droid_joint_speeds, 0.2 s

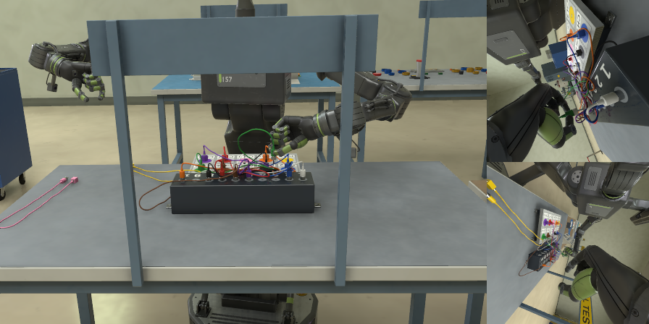R joints 90 92 -87 93 -24 83 27, 397 -368 271, 65 57 -51, -65 76 1, 13, tips 15 27 124, 15 66 125, 6 43 74, -10 40 66, -22 39 59. L joints 48 55 -49 90 134 -75 -153, 468 162 153, 48 -76 -45, 85 53 1, 1, tips 18 -33 107, 19 -55 109, 6 -45 63, -10 -44 55, -22 -42 50. Torso joints 454. Base. Camera 1688 394 530, -92 -23 -31, -23 97 -2

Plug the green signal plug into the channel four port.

[0.00, 0.00, 0.00, 0.00, 0.00, 0.00, 0.00, 0.87, 0.000, 0.000, 0.000, 0.000, 0.000, 0.000, 0.000, 0.000, 0.000, 0.000, 0.000, 0.000, 0.000, 0.000, 0.000, 0.01, 0.00, 0.01, 0.01, 0.00, 0.00, 0.03, 1.00, 0.000, 0.000, 0.000, 0.000, 0.000, 0.000, 0.000, 0.000, 0.000, 0.000, 0.000, 0.000, 0.000, 0.000, 0.000, 0.000, 0.000, 0.000, 0.00]
